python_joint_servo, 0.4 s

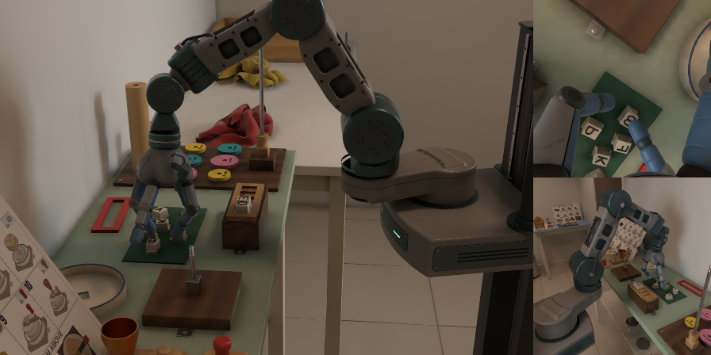R joints -13 24 24 105 -15 47 24, 623 28 914, 8 17 -98, 92 -40 0, 32, tips 0 -26 157, 124 0 138, 0 26 157, -124 0 138. Torso joints 586. Camera 588 1283 1577, -12 -90 -41, -99 14 -1
arm.servo_j([-0.228, 0.416, 0.427, 1.826, -0.267, 0.825, 0.427])
arm.gripper.move(0.032)
arm.move_thumb(0.000, -0.026, 0.157)
arm.move_index(0.124, 0.000, 0.138)
arm.move_middle(0.000, 0.026, 0.157)
arm.move_ring(-0.124, 0.000, 0.138)
torso.move(0.586)

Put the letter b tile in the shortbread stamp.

arm.servo_j([-0.185, 0.392, 0.507, 1.698, -0.285, 0.877, 0.409])
